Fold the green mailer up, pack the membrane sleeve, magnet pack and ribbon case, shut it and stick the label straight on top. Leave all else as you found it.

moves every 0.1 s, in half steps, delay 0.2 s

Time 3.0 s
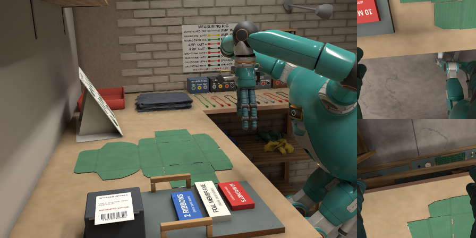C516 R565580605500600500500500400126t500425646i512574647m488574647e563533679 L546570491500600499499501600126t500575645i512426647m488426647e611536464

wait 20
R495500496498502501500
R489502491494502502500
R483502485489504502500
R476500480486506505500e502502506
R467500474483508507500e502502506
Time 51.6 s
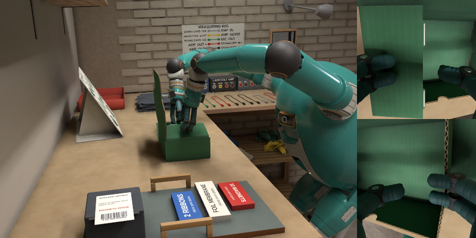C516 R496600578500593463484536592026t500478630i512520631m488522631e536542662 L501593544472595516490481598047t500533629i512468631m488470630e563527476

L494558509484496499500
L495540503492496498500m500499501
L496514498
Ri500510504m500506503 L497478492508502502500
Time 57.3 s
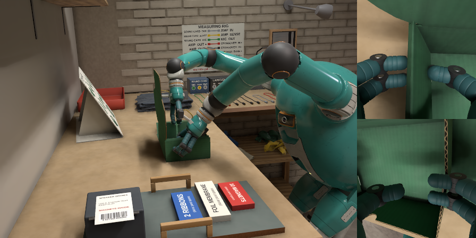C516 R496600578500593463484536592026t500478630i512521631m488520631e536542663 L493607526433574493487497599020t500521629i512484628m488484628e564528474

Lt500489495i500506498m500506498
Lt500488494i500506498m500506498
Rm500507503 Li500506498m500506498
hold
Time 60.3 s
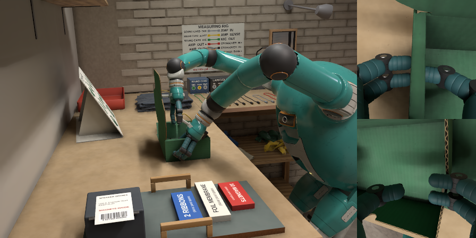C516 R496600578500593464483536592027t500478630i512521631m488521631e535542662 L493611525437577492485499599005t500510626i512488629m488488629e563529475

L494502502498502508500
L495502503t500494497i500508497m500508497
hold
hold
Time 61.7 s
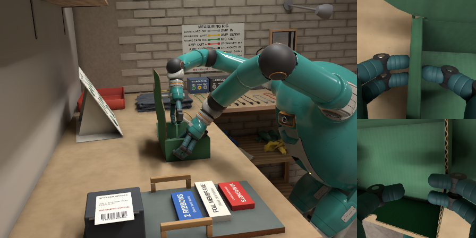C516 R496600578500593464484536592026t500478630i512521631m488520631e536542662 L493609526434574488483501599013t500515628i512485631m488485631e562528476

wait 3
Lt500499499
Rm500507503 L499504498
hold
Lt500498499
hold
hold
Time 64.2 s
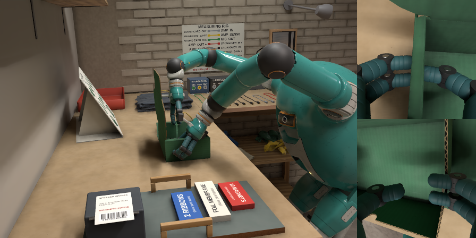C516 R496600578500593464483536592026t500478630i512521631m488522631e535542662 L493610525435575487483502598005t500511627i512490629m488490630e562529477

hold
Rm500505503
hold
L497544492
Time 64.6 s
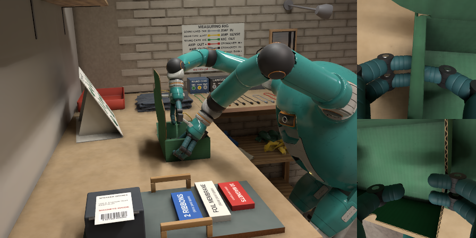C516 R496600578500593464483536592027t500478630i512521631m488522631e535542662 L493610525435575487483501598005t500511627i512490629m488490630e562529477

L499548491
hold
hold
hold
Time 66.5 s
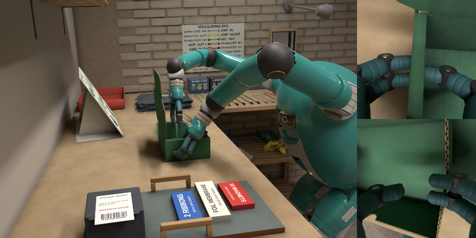C516 R496600578500593464483536592026t500478630i512521630m488520631e535542662 L493611525437577487482502598005t500512627i512490630m488490630e562529477

L496502501
Rm500507503
Ri500507505
hold
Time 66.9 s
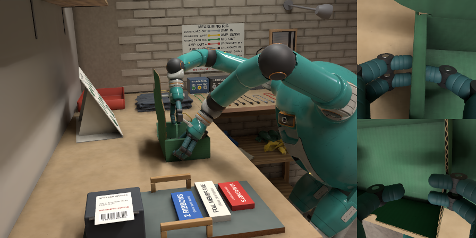C516 R496600578500593464484536592026t500478630i512521630m488521631e536542662 L493610525436576489484500599006t500512628i512489631m488489630e563529476

Lt500498499i500503498m500504499
L496502501t500499499i500501499m500501499
Ri500508505 L496500501501502504500t500501500i500499500m500499500
R501526502 L496498501t500502500i500498500m500498500
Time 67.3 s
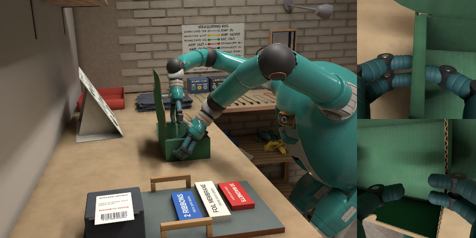C516 R496600578500593464484536592026t500478630i512521631m488521630e536542662 L493610525435575489484501599007t500512628i512489631m488489631e563529476

R503522501 L496498501t500504500i500497500m500497500
R503520501 L496498501i500497500
R503516501m500505503 L497498499m500498499
R501514502
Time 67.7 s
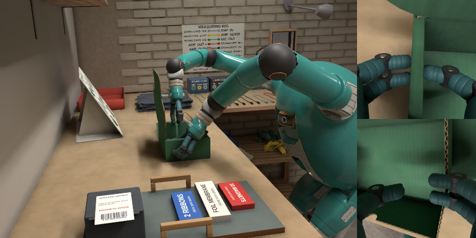C516 R496599578501593464484536592028t500478630i512522632m488523631e536542662 L493609525434575490484500599014t500517629i512486631m488486631e563529475

R501514502i500507503m500503502 Lt500500499
R501514502i500506502
Rm500502501
Ri500504501m500501501 Lt500499499
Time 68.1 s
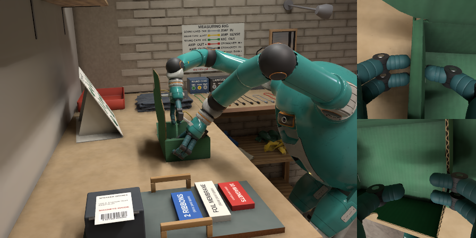C516 R496599578501593463484537592029t500478630i512524633m488524632e536542663 L492609525434574490484500599016t500518628i512485631m488485630e563529475

Ri500503501
Rm500500501 Lt500498499
R501512502i500502501
Ri500502501m500500501
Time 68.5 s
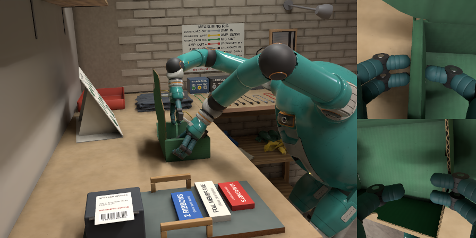C516 R496599578501593463484537592029t500478630i512524632m488523632e536542663 L492609525434574489484500599016t500518628i512485631m488485630e563529475

R502508499i500501501m500501500
Ri500501501m500501500 Lt500498499
Rm500501500
Ri500500501
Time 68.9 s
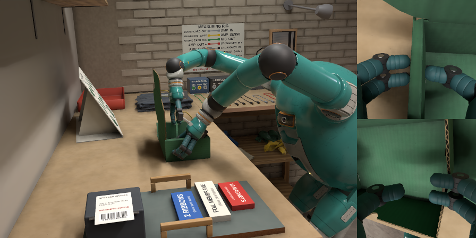C516 R496599578502593463484537592028t500478630i512523632m488522631e536542663 L492609525434574489484500599015t500517628i512485631m488485630e563529475

Ri500501500 Lt500498499
Ri500501500m500501500 Lt500497500
Ri500501500
Ri500501500m500501500
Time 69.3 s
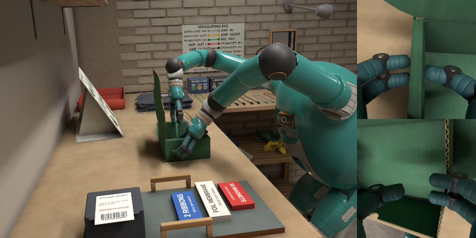C516 R496599578502593463484537592027t500478630i512522631m488521631e536542663 L492609525434574490484500599014t500516628i512485631m488485630e563529475

Ri500500501
Ri500500501 Lt500499499
Lt500500501i500505500m500503501
Lt500501501m500504501
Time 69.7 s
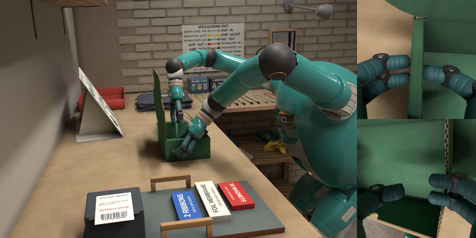C516 R496599578502593463484537592026t500478630i512521631m488521630e536542663 L492609525434574489484500599014t500515628i512485631m488485630e563529475

Rm500501501 Li500506499m500504500
Li500501499m500505499
Ri500502500 Lt500498499i500502498m500501499
Lt500495498i500504498m500503498
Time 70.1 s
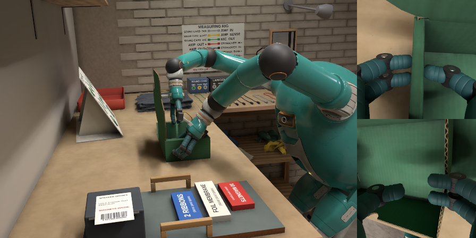C516 R496599578502593463484537592026t500478630i512520631m488521630e535542663 L493609525434574489484500599011t500517629i512489631m488488631e563529475

Lt500492496i500506497m500504497
Ri500502501 Li500507497m500505497
Lt500494497i500507497m500506497
Lt500495498m500506498
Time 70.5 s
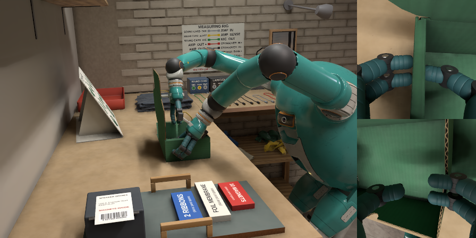C516 R496599578502593463484537592026t500478630i512521630m488521630e535542663 L492609525434574489484500599006t500512628i512490630m488489630e563529475

hold
L498504501i500507497
Ri500502502m500502502 L498508501e497498507
L500514500
L500520500
Ri500502501m500502501 L501526497499500498500
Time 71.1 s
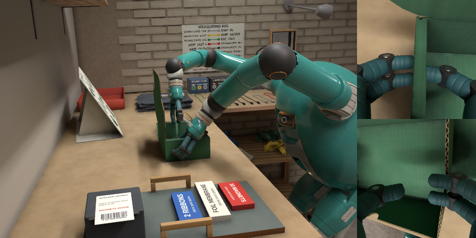C516 R496599578502593463484537592026t500478630i512521631m488521631e535542663 L492610525433574490484500599005t500512628i512491630m488490630e563528475

L501532497
L502538496499498498500
L501542494
L501540494
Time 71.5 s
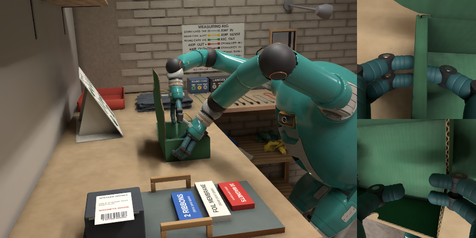C516 R496599578502593463484537592027t500478630i512522631m488521631e535542663 L492610525434574489484500599005t500512627i512491630m488490629e563529475

Ri500501500
hold
Rm500503501 L501538494497500502500
R499506498i500500501 L501536494
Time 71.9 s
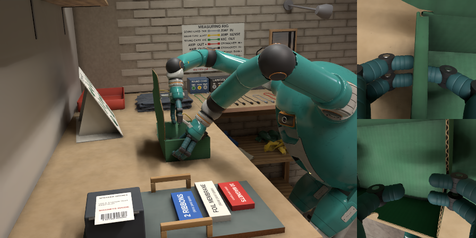C516 R496599578502593463484537592027t500478630i512522631m488521630e535542663 L492611525435575489484500599005t500512627i512491630m488490630e563529475

R501502494498500501500i500500501 L501534494
R502494489 L499532496
R502484489498500501500i500500499 L499530496
R499476491i500499499m500500501 L499526496499500503500
R497466499501500502500m500498499 L499524498
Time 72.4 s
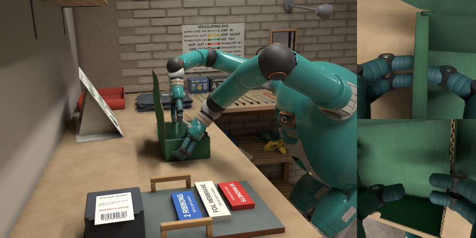C516 R497597576501593462484538591028t500478630i512522632m488523631e536542662 L492611525435575489484500599005t500512627i512491630m488490630e563529476

R496460508505500504500 L499522498
R494470531511502509500 L499518498498500501500
R489482551517504517500 L499516498
R489488566520504522500e529470531 L497514499
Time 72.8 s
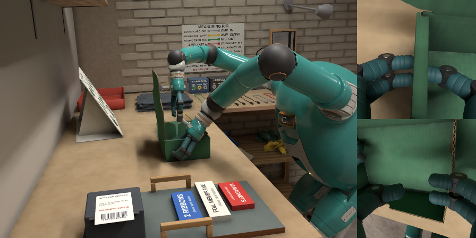C516 R496590581495595468483531593027t500478630i512521631m488522631e537538663 L492611525436576489484500599005t500512628i512491630m488490630e563529475

R491492565522502521500e527474528 L497512499
R493496539515502514500
R495500513
L497512499500500500500
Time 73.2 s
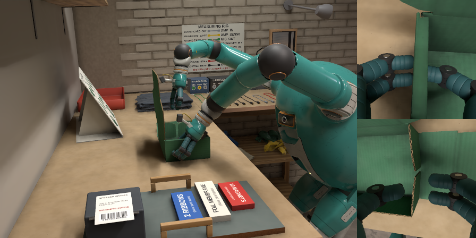C516 R494587591482596479481517597027t500478630i512521631m488521631e542533669 L492610525435575489484500599005t500512628i512491630m488490630e563529475

hold
hold
R494512526501500497500t500496500i500504500m500504500
R490524556502500496500t500489500i500510500m500510500
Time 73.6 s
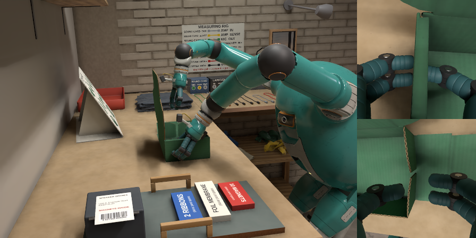C516 R494588592482596480481517597027t500478630i512521631m488521631e542533669 L492610525435575490484500599005t500512628i512491630m488490630e563529475

R488528571503500498500t500490500i500510500m500510500
R487530577503500498500
R487530572503500498500
R487532565503502498500
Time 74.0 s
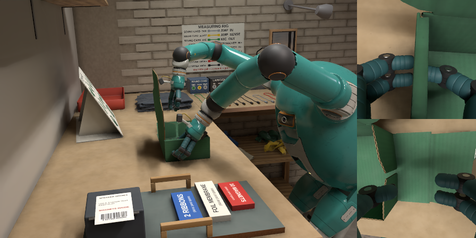C516 R492593606484597481482515597046t500468630i512531631m488531631e546537677 L492610525435575490484500599005t500512628i512491630m488490630e563529475

R490538548503502498500
R494546533502500496500
R497554517e499508503
R496558505501500497500e494512499
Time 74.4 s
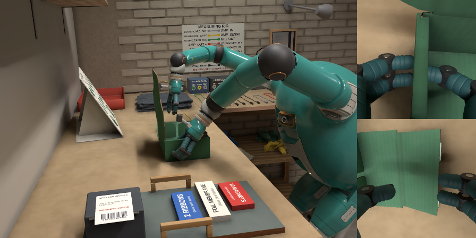C516 R490601617486598484482514597048t500467630i512532631m488532631e549541682 L492610525435575490484500599005t500512628i512491630m488490630e563529475

R497556499501500497500e489516495
R498552497501500497500
R501530477501500497500
R506502459
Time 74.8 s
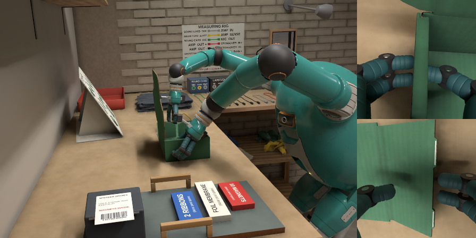C516 R490614617488598484483514598048t500467630i512532631m488532631e547544682 L492610525435575490484500599005t500512628i512491630m488490630e563529475

R505476458499500503500
R504460463499500506500
R505452465497500507500
R505450462495500506500
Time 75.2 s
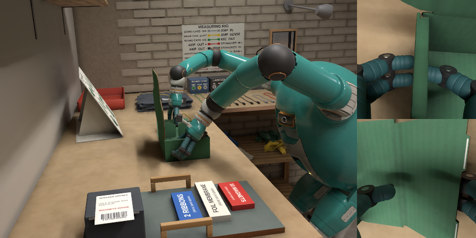C516 R491608609486598483482514597048t500467630i512533631m488532631e545543678 L492610525435575490484500599005t500512628i512491630m488490630e563529475

R504452461493498507500
R506454459491498508500i500498499
R506456457491498508500e499482488
R507460454492498506500e497476482
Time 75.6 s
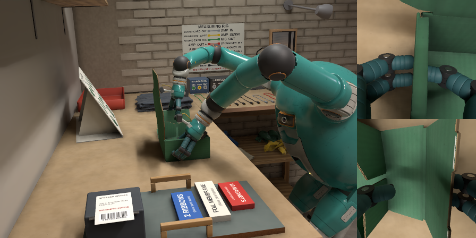C516 R493598601481596478481518597049t500467630i512533631m488532631e545539676 L492610525435575490484500599005t500512628i512491630m488490630e563529475

R506464449492498503500i500498499e492482478
R507470447493498500500i500498499m500499500
R507478444493498497500
R508484441493498497500i500499500m500498500
